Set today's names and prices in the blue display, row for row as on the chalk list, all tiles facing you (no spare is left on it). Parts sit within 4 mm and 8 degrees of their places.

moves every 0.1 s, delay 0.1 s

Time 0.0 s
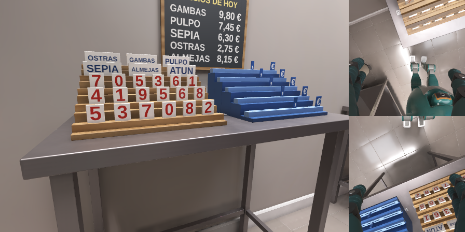C511 R535445307500600501400500504126t500425646i512574647m488574647e594412269 L449438320499600500600501496126t500575645i512426647m488426647e402415273 E502511

hold
R500496499e501504505 L500496499
R500488498501500500500e501507513 L500488498501500500500e500489497
R499480497e500503515 L500479497e501480495
R499473497501500500500e496497513 L500472497501500500500e503475494
R500470498501500500500e493491508 L500469497501500500500e505474494
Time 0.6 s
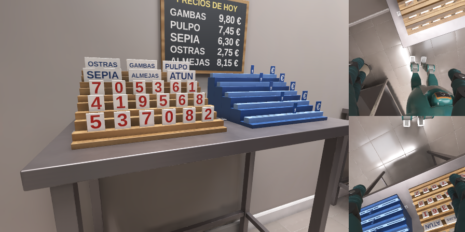C511 R535444305500600503400500505126t500425646i512574647m488574647e593421274 L448437318499600501600501496126t500575645i512426647m488426647e403415270 E502511

R500473498e494484499 L500472498501500500500e505476494
R500479499e496480493 L500479499e504479495
R500483500e496481492 L500483500e504482495
R500483501e496482491 L500483501e505482495
R500486502e495482490 L500486502e507483495
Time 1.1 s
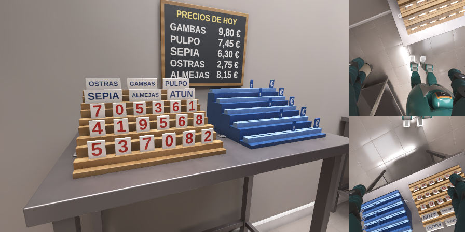C511 R535447303500600503400500505126t500425646i512574647m488574647e590427269 L448439315499600502600501496126t500575645i512426647m488426647e406419265 E502511

R500493504499500500500e495485490 L501494505499500500500e508486495
R500504507498500500500e495496496 L500505507497500500500e507495500
R500505506 L500506506
hold
hold
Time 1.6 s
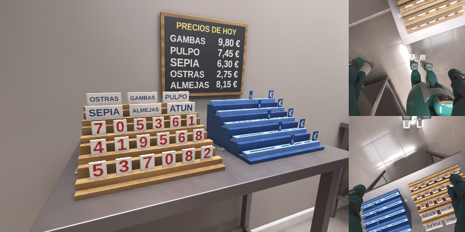C511 R535455305500600500400500505126t500425646i512574647m488574647e589431267 L448448318499600499600501496126t500575645i512426647m488426647e409423265 E502511

hold
R500497498500500500500
B501499500
B503496500
B505493501
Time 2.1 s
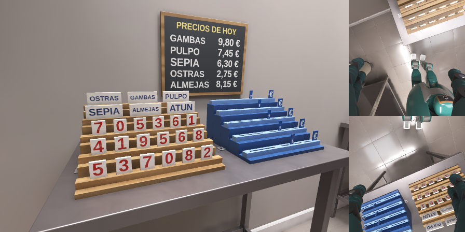C511 R535454305500600500400500505126t500425646i512574647m488574647e588430267 L448447317500600500600500496126t500575645i512426647m488426647e409423264 E502511

R502499500 B507491501
B509488502
B511485502
B513483502
B514481502
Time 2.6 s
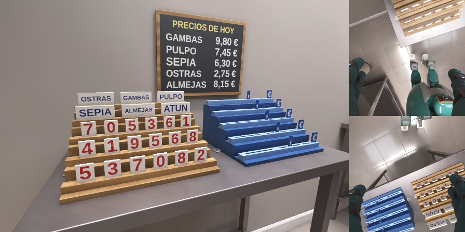C511 R535454305500600501400500505126t500425646i512574647m488574647e589430267 L448447317500600500600500496126t500575645i512426647m488426647e409422265 E502511

B516478503
B518476503
B520474503
B521472503
B523470503
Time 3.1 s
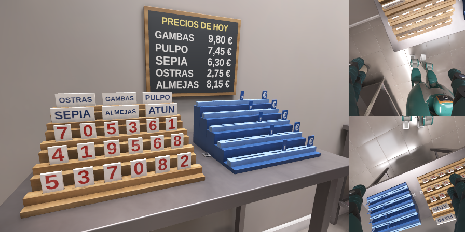C511 R535454305500600500400500505126t500425646i512574647m488574647e587430266 L448447317500600500600500496126t500575645i512426647m488426647e407422263 E502511

B524468504
B525467504
B526466504
B527464504
B528463505
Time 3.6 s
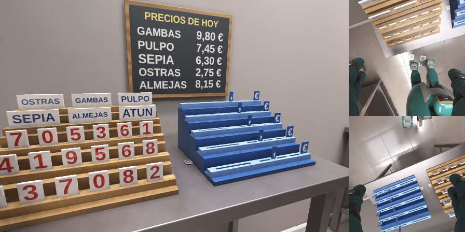C511 R535453305500600501400500505126t500425646i512574647m488574647e589430267 L448447317500600500600500496126t500575645i512426647m488426647e409422264 E502511

B528462505
B529462504
B529461504
B530461505
B530461505
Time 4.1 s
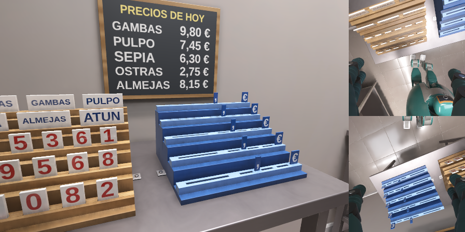C511 R535453305500600501400500505126t500425646i512574647m488574647e589430267 L448447317500600500600500496126t500575645i512426647m488426647e409422264 E502511

B530460505
B530460505
B529461504
B529462504
B528463505
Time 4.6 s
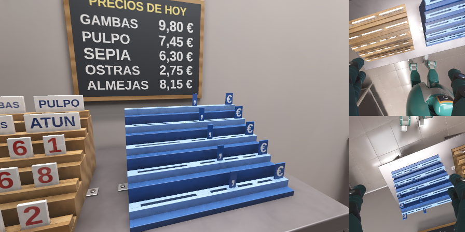C511 R535453305500600501400500505126t500425646i512574647m488574647e588430267 L449447317499600500600501496126t500575645i512426647m488426647e409422264 E502511

B528463505
B527465504
B526466504
B525467504
B523469504
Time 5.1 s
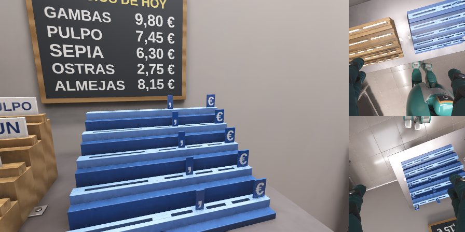C511 R535453305500600501400500505126t500425646i512574647m488574647e587430265 L448447317499600500600501496126t500575645i512426647m488426647e407422263 E502511

B522471503
B521472503
B519474503
B517477503
B516479502
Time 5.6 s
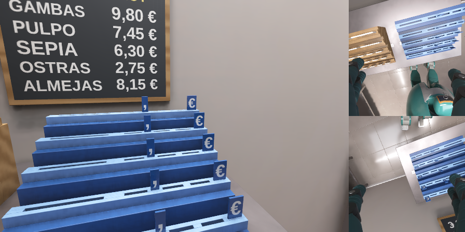C511 R535454305500600500400500505126t500425646i512574647m488574647e588430267 L449447317499600500600501496126t500575645i512426647m488426647e408422264 E502511

B514481502
B512484502
B510486502
B509489501
B507491501
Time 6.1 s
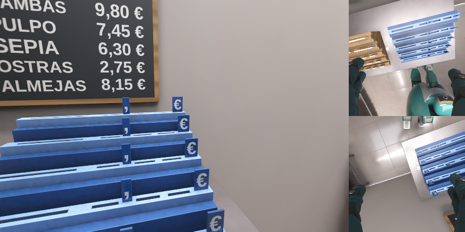C511 R535453305500600501400500505126t500425646i512574647m488574647e588430267 L449446317499600500600501496126t500575645i512426647m488426647e409422264 E502511

B505494501
hold
hold
hold
E507501
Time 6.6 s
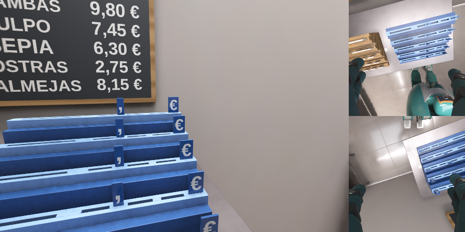C511 R535453305500600501400500505126t500425646i512574647m488574647e589430267 L448446317499600500600501496126t500575645i512426647m488426647e409422264 E502511

E529505
E561510
E593516
E615520
E620521
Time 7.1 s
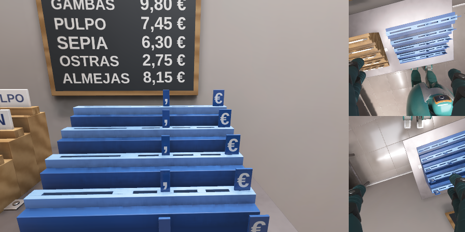C515 R559452289500600501407500538126t500425646i512574647m488574647e597429235 L481445329499600500593501463126t500575645i512426647m488426647e426421293 E522515

E607518
E578513
hold
hold
hold
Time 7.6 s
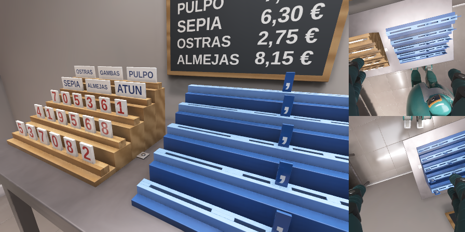C519 R578451261500600500430500571126t500425646i512574647m488574647e592427197 L523444328499600500571501429126t500575645i512426647m488426647e458419316 E545519

hold
hold
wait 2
L491508506500492499500t500492500i500508500m500508500e484498501
L481515512500484498500t500488500i500512500m500512500e470498503
L474519516500482498500t500488500i500512500m500512500e464499503
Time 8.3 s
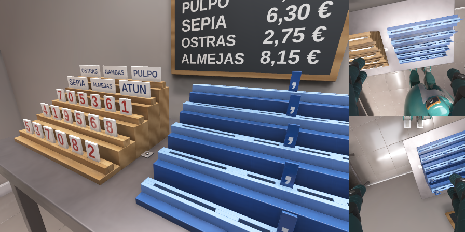C519 R578451260500600501430500571126t500425646i512574647m488574647e592427196 L519447331501600500578500438118t500568646i512433647m488433647e452419317 E545519

L472521517500482498500t500491500i500511500m500511500
L473522517500481498500t500493500i500511500m500511500
L473521516500481498500t500494500i500511500m500511500
L473521516500481499500t500494500i500511500m500511500
L472522517500482499500t500494500i500511500m500511500
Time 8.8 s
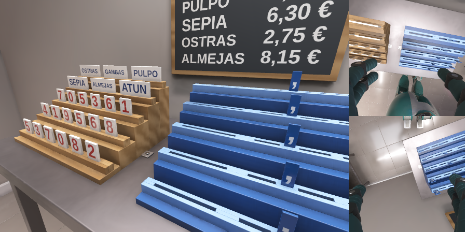C519 R578450261500600501430500571126t500425646i512574647m488574647e592427196 L504458340504600501595497469090t500556646i512449647m488449647e434424320 E545519

L473522517501482498500t500493500i500511500m500511500
L473522517501481498500t500492500i500511500m500511500
L473521517500481498500t500491500i500512500m500512500
L473521517500482498500t500491500i500512500m500512500
L473521517500482499500t500491500i500512500m500512500
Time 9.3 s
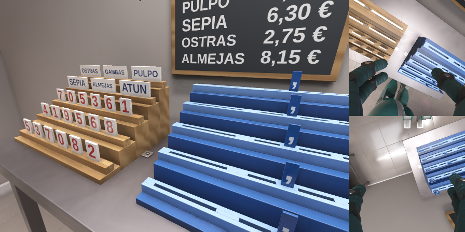C519 R578450261500600501430500571126t500425646i512574647m488574647e592427196 L490470349507600504600493504063t500545646i512466647m488466647e418432321 E545519

L473521516500482499500t500491500i500512500m500512500
L473521516500481498500t500489500i500513500m500513500
L473522517500481498500t500488500i500513500m500513500
L473522517500482498500t500487500i500506500m500506500
L473522517501482498500t500487499i500506499m500506499
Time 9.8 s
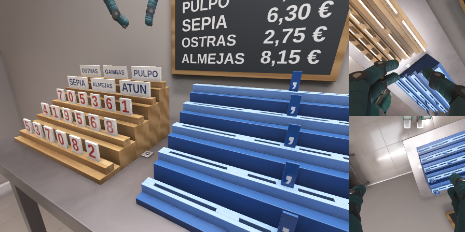C519 R578450261500600501430500571126t500425646i512574647m488574647e592427196 L473483359508599507591489541028t500528646i512482647m488482647e406440319 E545519

L473521517501481498500t500486499
L473521516500481499500t500496499i500505499m500505499
L473521516500482499500t500488495i500512496m500512496
L473521517501482498500t500498500i500501500m500501500
L473522517500481498500t500488496i500506497m500506497
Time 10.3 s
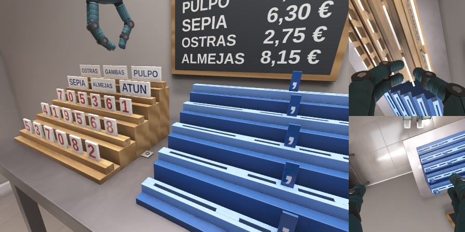C519 R578450261500600501430500571126t500425646i512574647m488574647e592427196 L458495368508599511571486570007t500515644i512490645m488490645e397446315 E545519

L473521517500481498500t500502502i500494502m500494502
L476519515501482498500t500498500i500501500m500501500
L480516512501483499500t500504503i500495502m500495502
L488509507500489499500
L496503503
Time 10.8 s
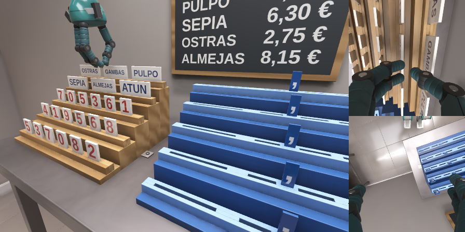C519 R578450261500600501430500571126t500425646i512574647m488574647e592427196 L448503375508599514549484586011t500515645i512487646m488487646e392448312 E545519

hold
hold
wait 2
L501499500
hold
hold
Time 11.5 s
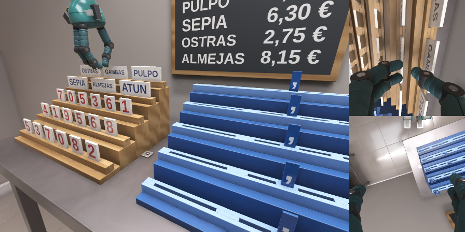C519 R578450261500600501430500571126t500425646i512574647m488574647e592427196 L448503375508599514549484586012t500515646i512486646m488486646e393448312 E545519

hold
L499505497500500501500
L498510496
L498517497501500501500
L499523499
L499524500
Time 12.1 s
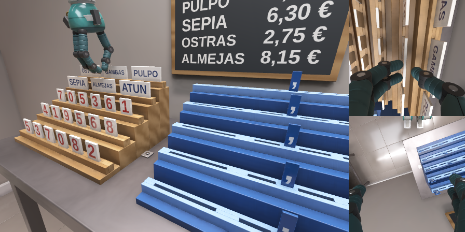C519 R578450261500600501430500571126t500425646i512574647m488574647e592427196 L448508373506599515549484586012t500515646i512486646m488486646e392449312 E545519

L500521500t500495500i500503501m500503501
L500513499i500504501m500504501
L500506499t500494500i500505500m500505500
Lt500494500i500506500m500506500
L500499501499500501500t500499500i500506500m500506500
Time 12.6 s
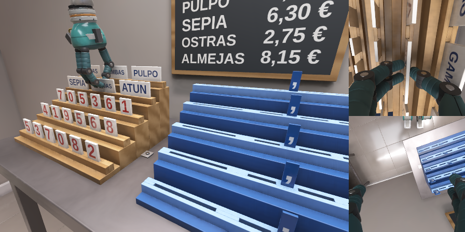C519 R578450261500600501430500571126t500425646i512574647m488574647e592427196 L447516373506599515549484586004t500511646i512490647m488490647e392449312 E545519

L500490501494500503500t500498499i500501499m500501499
L500478502489500505500t500487493i500509495m500509495
L502467501492500504500t500475485i500517490m500517490
L504462496497500502500t500468479i500524486m500524486
L512472483500500502500t500470481i500524487m500524487
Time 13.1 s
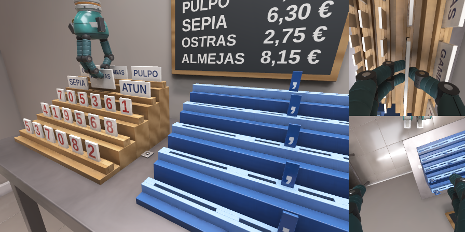C519 R578450261500600500430500571126t500425646i512574647m488574647e592427196 L448505373501600504549496587000t500508645i512492646m488492646e397447315 E545519

L522487470500500502500
L528501463499500503500
L529510461499500503500
L530514460499500502500e507495502
L530514460499500502500e511492505
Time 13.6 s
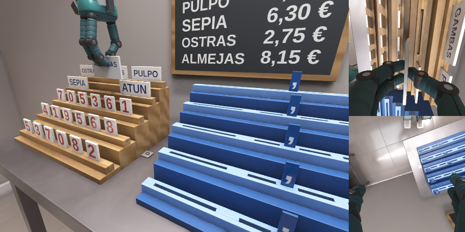C519 R578451261500600500430500571126t500425646i512574647m488574647e592427196 L461503356496600503550499587000t500507644i512492646m488492646e399445316 E545519

L529512461499500502500e515492507
L529514461498500502500e519492509
L530514461498500502500
L530513460499500502500
L530513460499499502500
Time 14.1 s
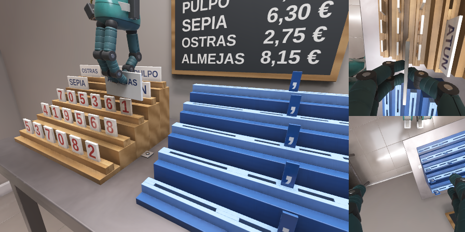C519 R578450261500600500430500571126t500425646i512574647m488574647e592427196 L478511332492600502550503587000t500507644i512492646m488492646e410441321 E545519

L529513460499499502500
L529514461499500502500e542489510
L530514461499500502500e547488508
L530514461499500502500e549491507
L528516463499500502500e549495505
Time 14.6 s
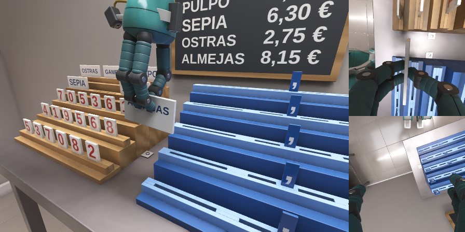C519 R578451261500600500430500571126t500425646i512574647m488574647e592427196 L493518312487599501549505587000t500507644i512492646m488492646e434435327 E545519

L523515469e543498502
L518511477e531499500
L509507487e517501500
hold
hold
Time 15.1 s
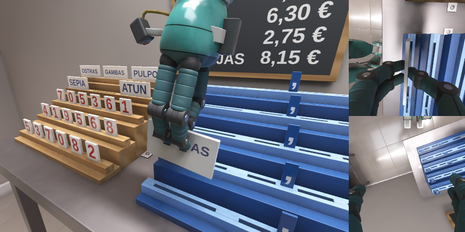C519 R578451261500600500430500571126t500425646i512574647m488574647e592427196 L502524300486599500549506587000t500507644i512492646m488492646e449434327 E545519

L500500501499500500500
L500500500
Lt500472482i500524487m500524487
L500501501
L502506502
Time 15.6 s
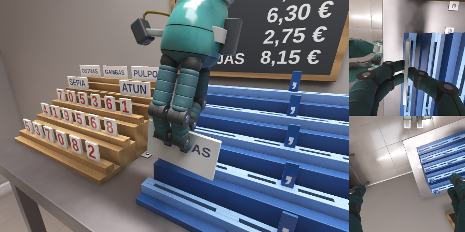C519 R578451261500600501430500571126t500425646i512574647m488574647e592427196 L502524300486599500549507587000t500507644i512492646m488492646e448435327 E545519

L504513502500500499500
L503520501
L501524501
L500522500
L500516500
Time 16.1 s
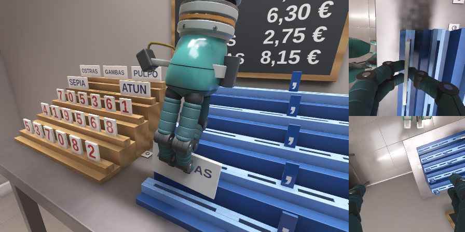C519 R578451261500600500430500571126t500425646i512574647m488574647e592427196 L504534300487599499549507587000t500507644i512492646m488492646e453440329 E545519

L500511500
L501508500
L502505499
L502504498499500499500
L501505499498500497500
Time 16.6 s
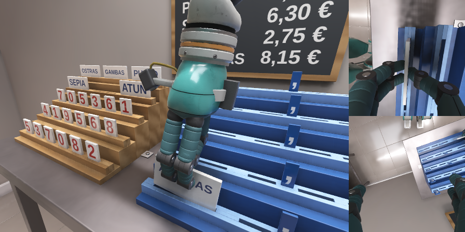C519 R578451261500600501430500571126t500425646i512574647m488574647e592427196 L504539300487599499549507587000t500507644i512492646m488492646e454442330 E545519

L498506501497500495500
L497506502497500494500
L497506501497500495500e487502502
L498504501498500497500
hold
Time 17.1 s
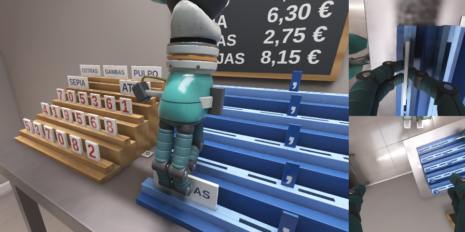C519 R578450261500600500430500571126t500425646i512574647m488574647e592427196 L503541300495600494550507587000t500507644i512492646m488492646e448444331 E545519

hold
hold
L500501500t500479488i500519490m500519490
L500502500t500492496i500507497m500507497
Lt500501500i500499500m500499500
